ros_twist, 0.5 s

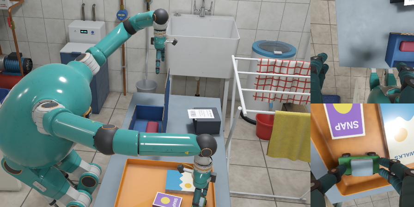R 667 -408 41, 0 1 -100, 23 97 1, 61, tips 0 -40 146, 12 39 146, -12 39 146. L 457 257 235, 0 0 -100, 0 -100 0, 126, tips 0 75 145, 12 -74 147, -12 -74 147. Base. Camera 597 -1229 902, -9 85 -51, 99 11 2

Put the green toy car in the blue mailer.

right_twist: {linear: {x: 0.000, y: 0.000, z: 0.000}, angular: {x: 0.00, y: 0.00, z: 0.00}}
right_gripper: {position: 0.024}
right_thumb: {thumb_x: 0.000, thumb_y: 0.027, thumb_z: -0.004}
right_index: {index_x: 0.000, index_y: -0.021, index_z: -0.002}
right_middle: {middle_x: 0.000, middle_y: -0.021, middle_z: -0.001}
left_twist: {linear: {x: 0.000, y: 0.000, z: 0.000}, angular: {x: 0.00, y: 0.00, z: 0.00}}
left_gripper: {position: 0.126}
left_thumb: {thumb_x: 0.000, thumb_y: 0.000, thumb_z: 0.000}
left_index: {index_x: 0.000, index_y: 0.000, index_z: 0.000}
left_middle: {middle_x: 0.000, middle_y: 0.000, middle_z: 0.000}
cmd_vel: {linear: {x: 0.000, y: 0.000}, angular: {z: 0.000}}
